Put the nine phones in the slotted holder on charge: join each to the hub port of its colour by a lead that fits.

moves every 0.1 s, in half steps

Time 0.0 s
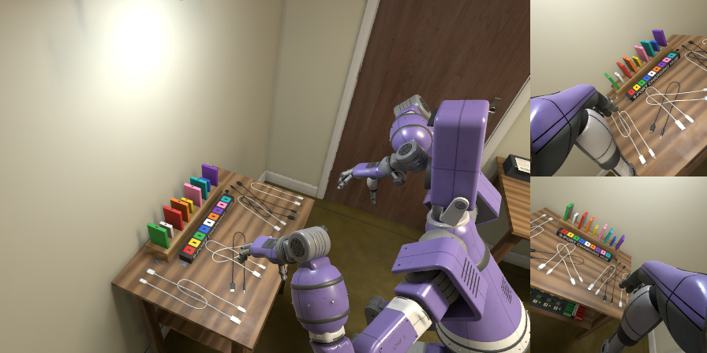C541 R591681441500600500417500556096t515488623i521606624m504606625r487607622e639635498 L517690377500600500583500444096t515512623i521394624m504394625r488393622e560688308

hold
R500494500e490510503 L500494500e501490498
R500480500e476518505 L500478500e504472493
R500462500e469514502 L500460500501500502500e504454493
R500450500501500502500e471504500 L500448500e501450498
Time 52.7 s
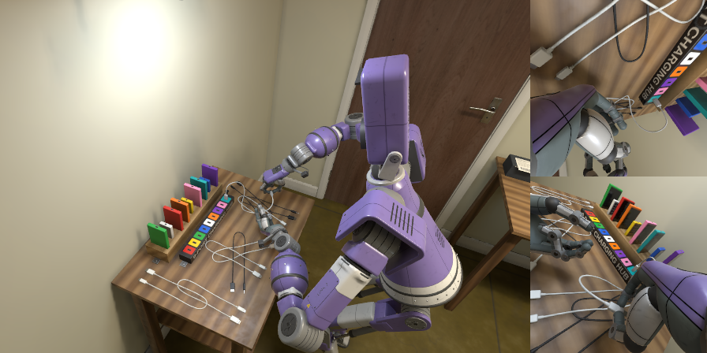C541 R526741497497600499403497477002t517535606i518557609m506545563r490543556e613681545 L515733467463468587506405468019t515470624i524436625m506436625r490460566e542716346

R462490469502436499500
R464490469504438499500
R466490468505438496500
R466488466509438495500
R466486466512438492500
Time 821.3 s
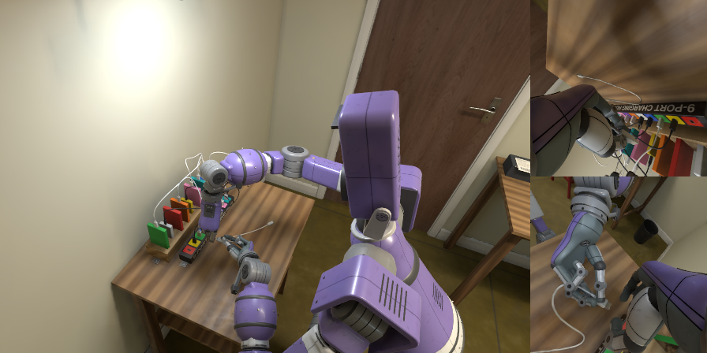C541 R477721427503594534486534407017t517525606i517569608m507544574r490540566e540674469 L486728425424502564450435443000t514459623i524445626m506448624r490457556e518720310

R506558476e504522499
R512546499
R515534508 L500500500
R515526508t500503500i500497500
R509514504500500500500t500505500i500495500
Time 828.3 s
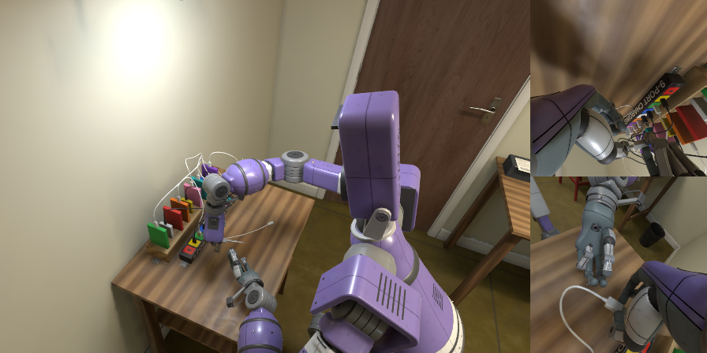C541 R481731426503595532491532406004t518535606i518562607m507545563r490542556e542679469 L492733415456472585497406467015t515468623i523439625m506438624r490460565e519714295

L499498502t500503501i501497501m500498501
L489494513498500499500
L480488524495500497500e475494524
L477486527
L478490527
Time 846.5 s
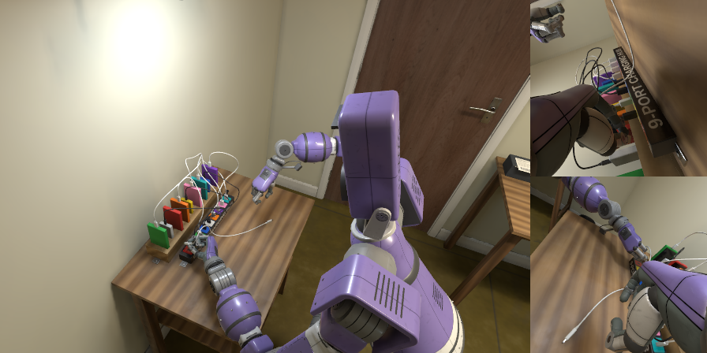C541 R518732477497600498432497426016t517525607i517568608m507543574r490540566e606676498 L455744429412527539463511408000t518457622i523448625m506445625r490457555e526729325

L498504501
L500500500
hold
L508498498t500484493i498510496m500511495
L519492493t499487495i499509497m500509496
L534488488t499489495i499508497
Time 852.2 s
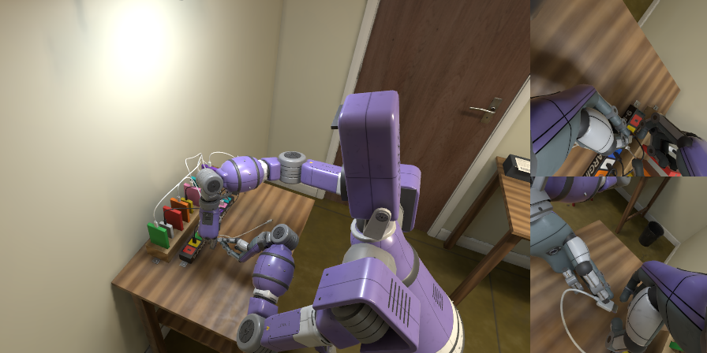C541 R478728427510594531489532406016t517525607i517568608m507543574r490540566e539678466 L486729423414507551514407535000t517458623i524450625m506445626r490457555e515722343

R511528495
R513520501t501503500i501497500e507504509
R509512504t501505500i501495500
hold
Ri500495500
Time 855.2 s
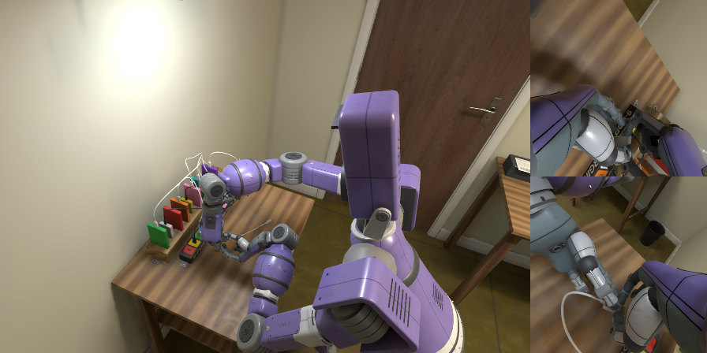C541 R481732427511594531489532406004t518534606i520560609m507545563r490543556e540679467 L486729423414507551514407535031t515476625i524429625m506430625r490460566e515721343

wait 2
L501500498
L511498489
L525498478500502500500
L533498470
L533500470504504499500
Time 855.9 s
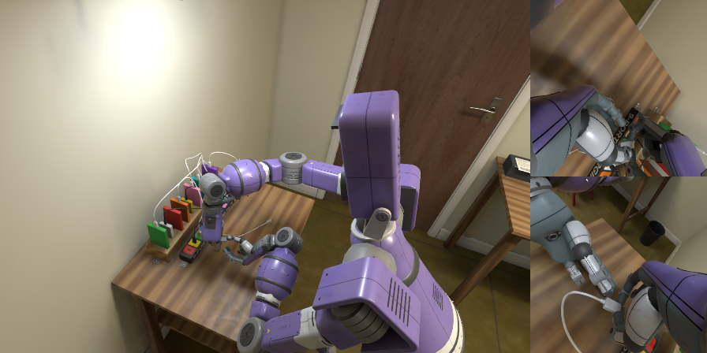C541 R480732427511594531489532406004t517534606i520560609m507545563r490543556e540679467 L490728420415507552514407535031t515476625i524430625m506431625r490460566e516723340

Rt502512494r500501500 L520502476513512496500
L508506483523522494500
L497510488533530491500
L493514491540536489500
L493514491545540489500
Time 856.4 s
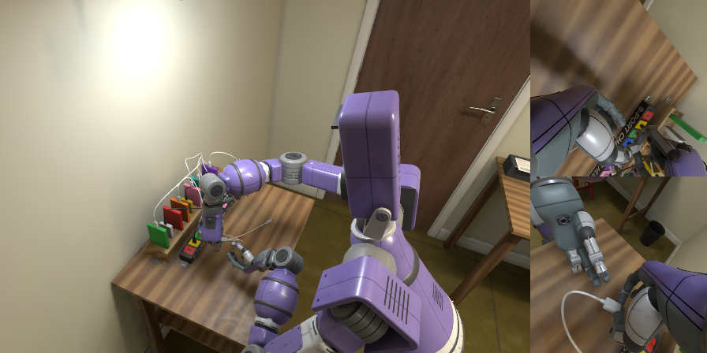C541 R480732427511594531489532406004t518534606i520560609m507545563r490543556e540679467 L493730416427498568513401510031t515476625i524430625m506431625r490460566e516721320

L494514493545542489500
L494514493542542488500
L492514494540540489500
L494512493533532491500
L497508497523524494500
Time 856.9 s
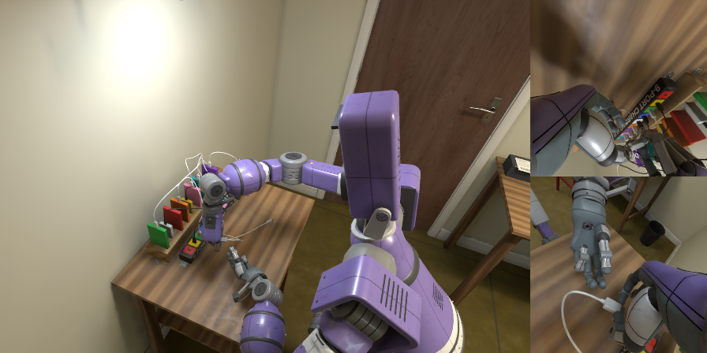C541 R480732427511594531489532406004t518534606i520560609m507545563r490543556e540679467 L492732415451476584501404473031t515476625i524430625m506431625r490460566e517713297

L498506499512514497500
hold
hold
Rt503512495i501487492
L499498502502500499500t500497499i500501500m500502500
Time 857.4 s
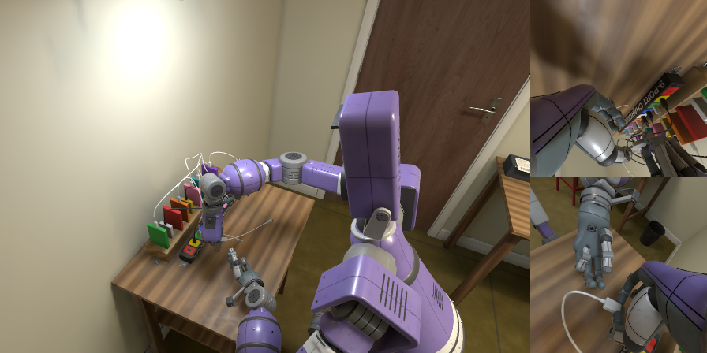C541 R481732427511594531489532406004t518534606i520560609m507545563r490543556e540679467 L492733415456472585497405468031t515476625i524430625m506431625r490460566e517712295

L490492517502502491500t500496499i500504500m500504500
L481488530502506485500t500496500
L475486536503506487500t500501500i500499500m501500500
L476490532502502491500t500493499i499502500m500503499r500500499
L481492528t500499500i500501500m500501500r500501500
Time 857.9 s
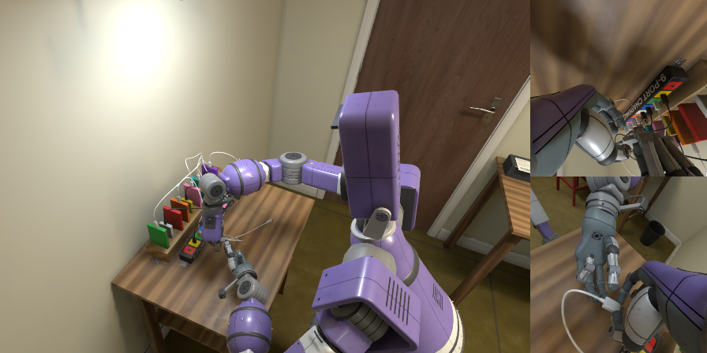C541 R480732427511594531489532406004t519534607i521560609m507545563r490543556e540679467 L488730422456474586489407466024t515472624i524432625m507434625r490460566e511709300

L484494523499500498500t500493498i499503499m500504499r500500499
L488496516t502484495i499508498m500508497r500500497
Lt500500501i500503501m500502501r500500501
Lt499503502m500502501r500500501
Lt499510503i501501502m500496502
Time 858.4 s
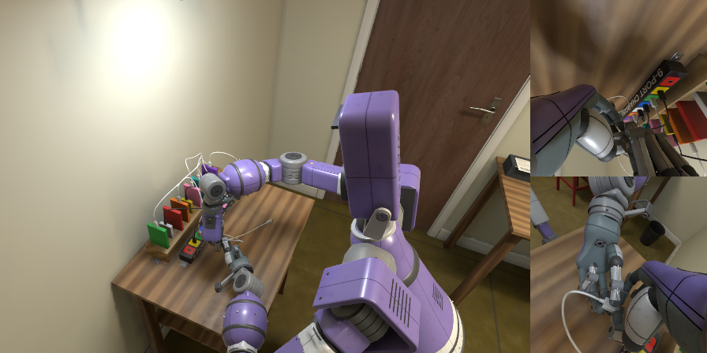C541 R480732427511594531489532406004t519534607i521560609m507545563r490543556e540679467 L485730425456474586488407466012t515466623i523438625m506439625r490460566e508708304

Li500505500
Li500506499
Li500507500
Li500505500
Lt501491498i499503499m500504499
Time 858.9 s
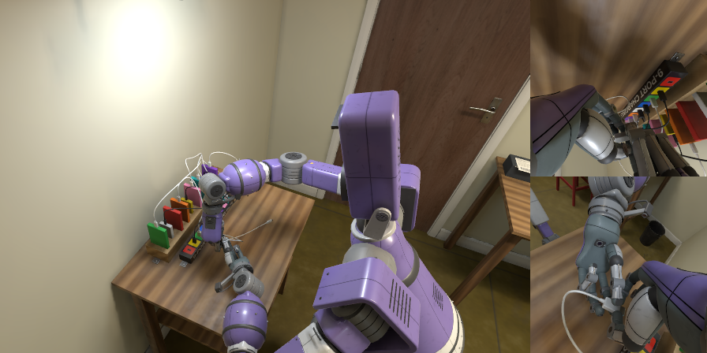C541 R480732427511594531489532406004t519534607i521560609m507545563r490543556e540679467 L485730425456475586488407466017t515472625i524444626m506436625r490460566e508708304

Lt502479494i498507496m499509497r500500498
Lt503470488i497512494m499514494r500500497
Lt503475489i497513494r500500497
Li497516493m500510495r500500497
Lt503477490r500500497
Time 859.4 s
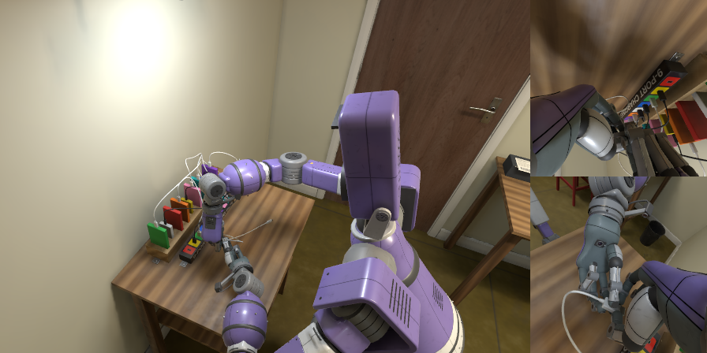C541 R481732427511594531489532406004t519534607i521560609m507545563r490543556e540679467 L485730425456474586488407466002t515461622i523444625m506443623r490460562e508708304

Li498517493
Lr500499497
hold
Rt503512494
Lt503476489i494515493r500499498
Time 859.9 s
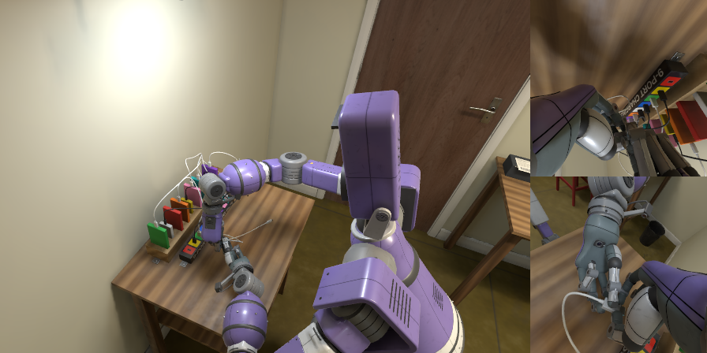C541 R480732427511594531489532406004t519534607i521560609m507545563r490543556e540679467 L485730425456474586488407466002t516461623i527446625m507442623r490459558e508708304

hold
Rt501509495i499489493
Rt500503499i499496498 Lr500499499
Rt500499500i501500500
Rt500499500i502501500
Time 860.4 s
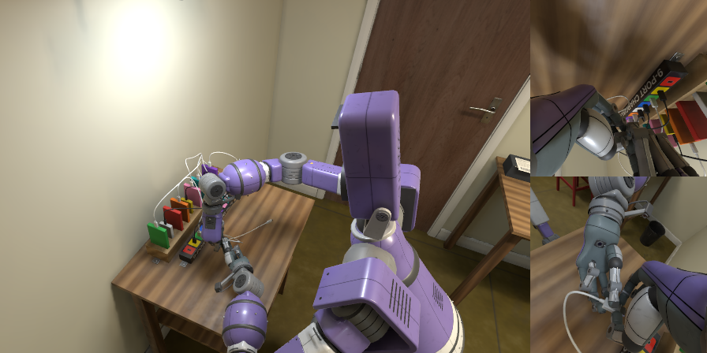C541 R481732427511594531489532406005t520533607i520560609m507545563r490543556e540679467 L485730425456474586488407466002t516461623i526445625m507442623r490457556e508708304

Rt500498500i501502500
Rt501497500i501502500
Rt500494500i500506500m500499502r500499501 Lt504476489i494516492
Rt498494501i498509499m500499506r500498505
Rt498496500i497506499r500499505
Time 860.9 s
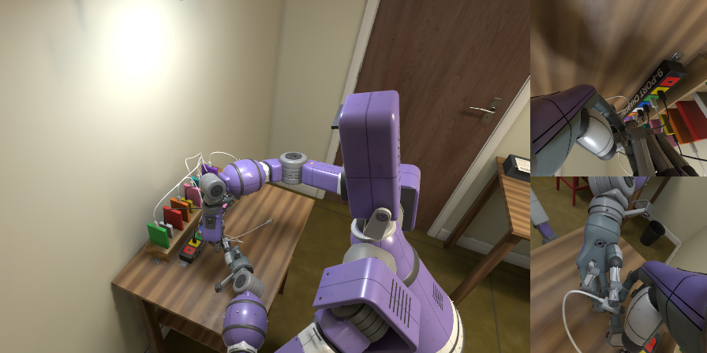C541 R481732427511594531489532406014t519527607i521567608m507544565r490542558e540679467 L485730425456474586488407466002t515461623i521444625m507443623r490457556e508708304

Rt498498500i498502500m500500506r500499505
Ri498499500m499500506r500499505
Rr500499504
Rm500500503r500499503
hold
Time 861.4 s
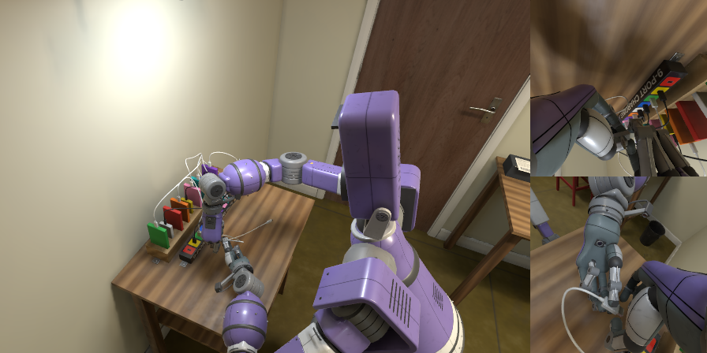C541 R481732427511594531489532406017t517525607i517569608m506544574r490540565e540679467 L485730425456474586488407466002t515461623i520444625m507444623r490457556e508708304

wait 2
R498498499
R491490498
R485480498
R486468508
R489460520
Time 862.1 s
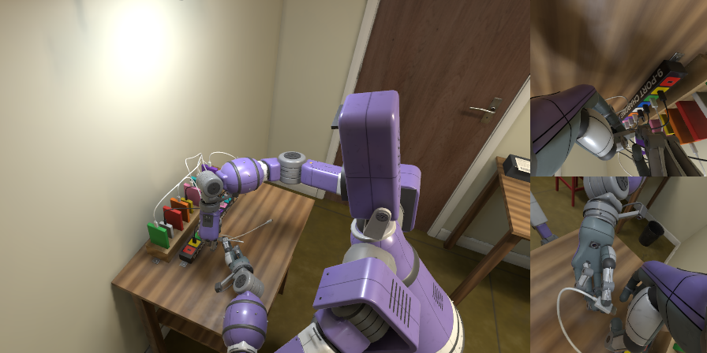C541 R478728427511594531489532406017t517525607i517569608m507544574r490540566e538677466 L485730425456474586488407466002t515461623i520444625m507444623r490457556e508708304

R492458531
R495462533
R498476521
Lt504477489i500518492m499508496
hold
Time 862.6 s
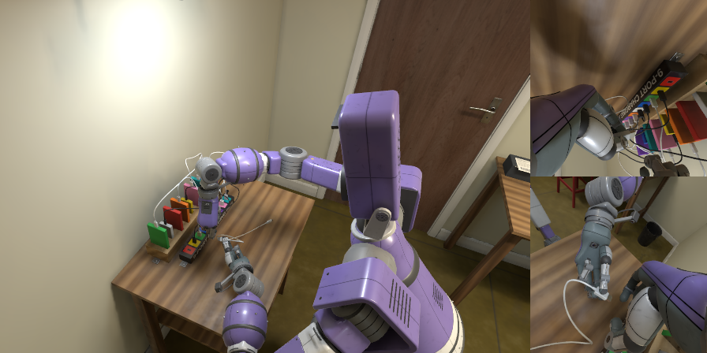C541 R477721433511594531489532406017t517525607i517569608m507544574r490540566e539674467 L485730425456474586488407466002t515461623i520444625m506444623r490457556e508708304

hold
R515504517497506503500 L494502502504496491500
R533508536493514506500 L488502501509492481500
R555514562490524507500 L485502504513488473500
R569518576486530510500e606522589 L481502505516484468500
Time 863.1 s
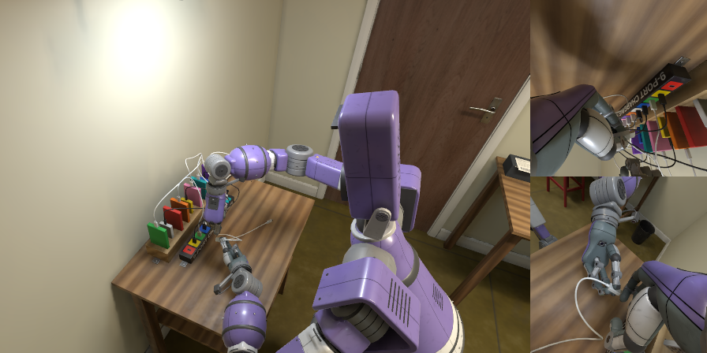C541 R483722439510596526479528406017t517525607i517569608m507544574r490540566e547676476 L483730425449475582479411460002t515461622i520444625m506444623r490457556e509710304

R579522588482534511500e627518589 L479502506519482464500
R584522591480536512500 L476502505520480461500t503477490m499508497
R587522596481536514500 L476504505520480461500
R586522592483536513500 L479502506521482463500
R584522591482534511500 L476502505520480461500
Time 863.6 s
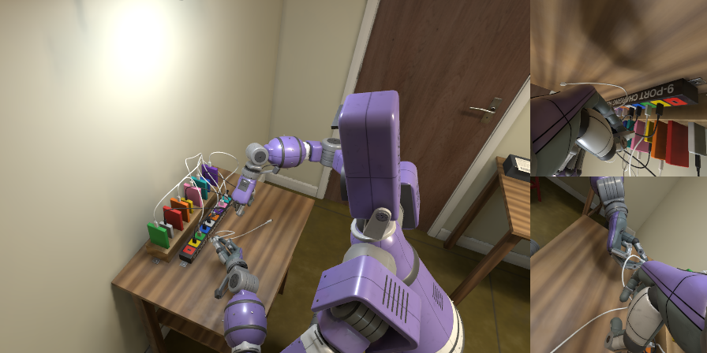C541 R504728462504600509449510415017t517525607i517569608m507544574r490540566e583680495 L476731426429482569461429441002t514461623i520444625m505444624r490457556e515717307

R578520584484532511500 L474502505520480461500
R563516568488526510500 L474502505520480461500
R546514552490520507500 L474502503520480461500
R524508526 L474500505520482461500
R507502510498504501500 L473502506520482461500
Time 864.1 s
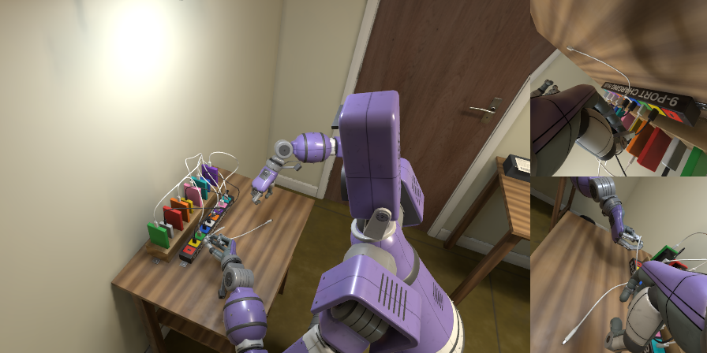C541 R518732477498600498432497426017t517525607i517569608m507544574r490540566e606676498 L469732426415499553452457423002t514461623i520444625m505444624r490457556e519722312

R500500500 L473500506520480461500
L474500505520480461500
L474500505520480461500e521520531
L472500504518482462500e517518532
L470506504518482462500e516516533
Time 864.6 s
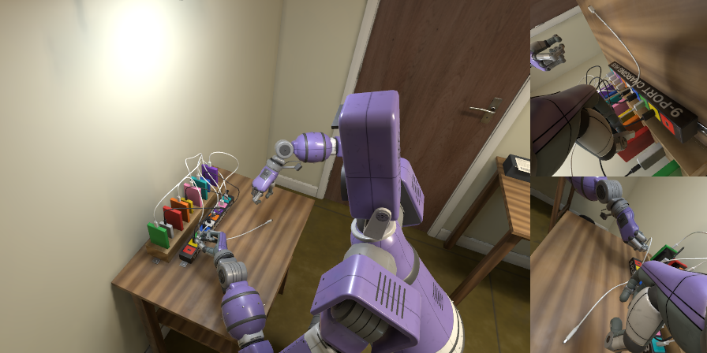C541 R518732477498600498432497427017t517525607i517569608m507544574r490540566e606676498 L462733427411521540457488411002t514461623i520444625m505444624r490457556e523727320

L469514507517482466500e511512532
L471530508512488478500e505506526
L474542510507494490500
L477548508
L483540507500500500500t502477490
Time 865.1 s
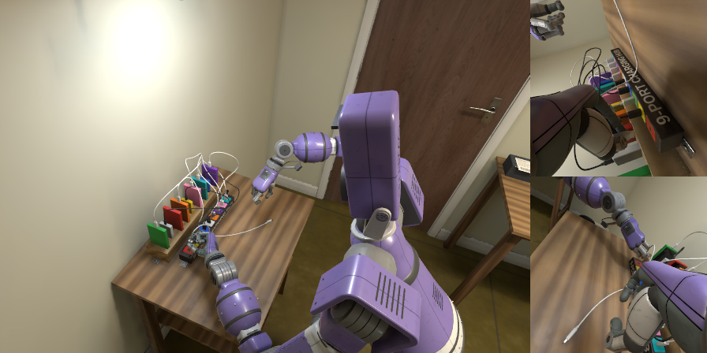C541 R518732477498600498432497427017t517525607i517569608m507544574r490540566e606676498 L455741429412533535465504407002t514461623i520444625m505444624r490457556e524728326

L490526503
hold
hold
hold
hold
L501500502501504502500
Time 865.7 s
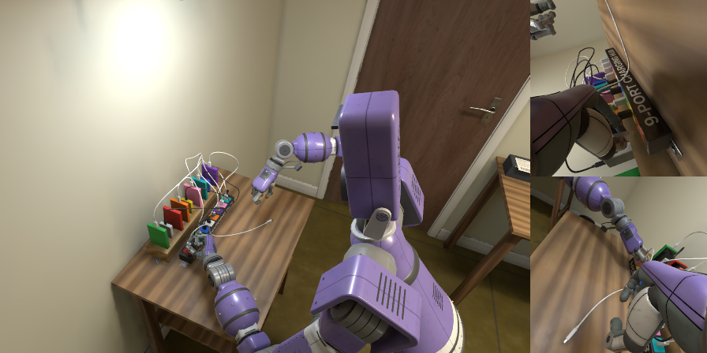C541 R518732477498600498432497427017t517525607i517569608m507544574r490540566e606676498 L454744429412533535464504407002t513461623i520444625m505444624r490457556e523728326

L501502502503510503500
L501504502503512503500
L498506501503512503500
L500508500
L499508498
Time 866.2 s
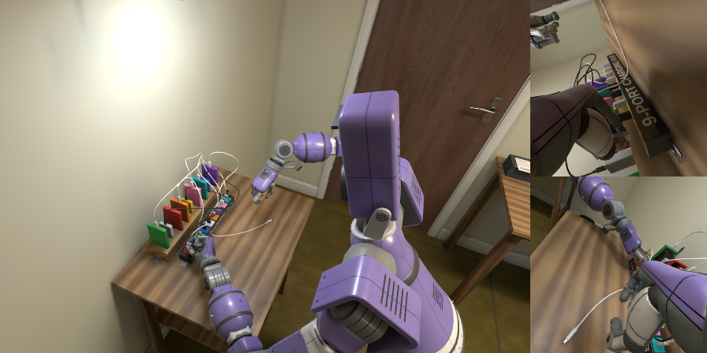C541 R518732477498600498432497427017t517525607i517569608m507544574r490540566e606676498 L454745430414530542457505410002t513461623i520444625m505444624r490457556e517723322

L502510499
L499510498
L503508497
L505504496
L508502498499500496500
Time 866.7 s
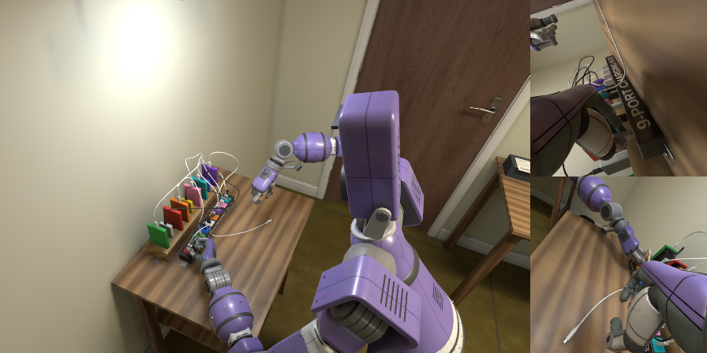C541 R518732477498600498432497427017t517525607i517569608m507544574r490540566e606676498 L455747429414530543457505410002t513461623i520445625m505443624r490457556e518723322

L506502498495500489500
L496502501489500476500
L488500503484500467500
L490500503489500474500
L496504501
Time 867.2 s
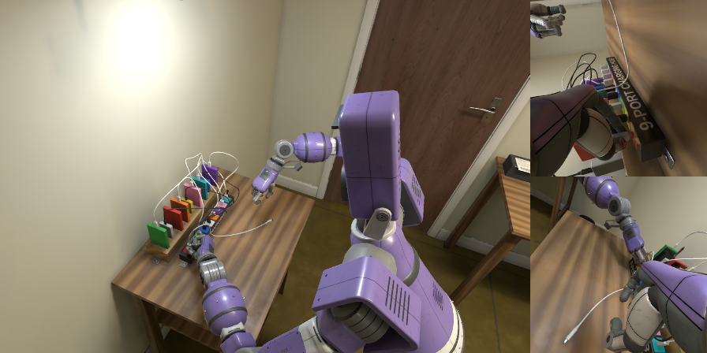C541 R518732477498600498432497427017t517525607i517569608m507544574r490540566e606676498 L454747430421547540458505410002t512461623i520445625m505443624r490457556e512719323

L499506498499500496500
hold
hold
L498510499t506472487i500520491m500512494
L496514499t508465480i499524487m500515491
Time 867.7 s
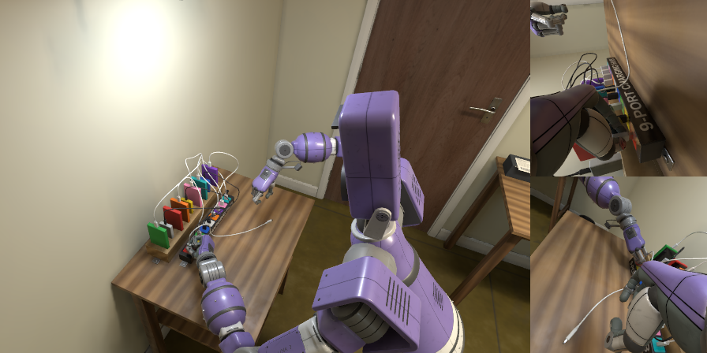C541 R518732477498600498432497427017t517525607i517569608m507544574r490540566e606676498 L454747430422548540458506410002t512461623i520445625m505443624r490457556e511718323

L495516497t508464479i498524487m500516491
L496520495t508463478i497524488m500518490
L496524493i496522489
L494526493
L494526493t510464479i495522489m500520489
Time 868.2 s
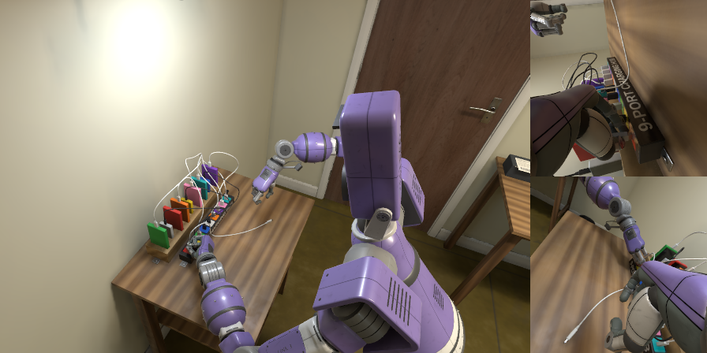C541 R518732477498600498432497427017t517525607i517569608m507544574r490540566e606676498 L454748430422547541457507410001t511460622i523445625m505442624r490457556e511718323

Lt510463477i495523488m499520489
hold
hold
hold
L496524493
L495526491
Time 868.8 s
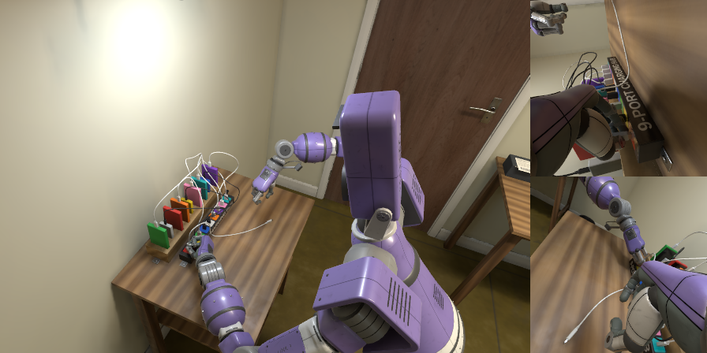C541 R518732477498600498432497427017t517525607i517569608m507544574r490540566e606676498 L454748430422547541457508410001t512459622i523445625m507442624r490457556e511718323

L497530490
L497532490
L497532490
hold
hold
